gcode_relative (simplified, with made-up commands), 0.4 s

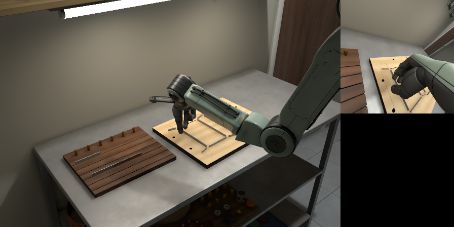R 610 94 77, 0 -1 -100, 68 -73 1, 15, tips 19 39 149, 31 73 150, 8 73 150, -13 49 80. Camera -299 771 798, 71 -49 -50, -57 -82 -1

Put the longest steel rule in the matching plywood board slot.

G91 G1 X0.7 Y108.4 Z-0.3 A0.3 B0.2 C19.6 S15.4
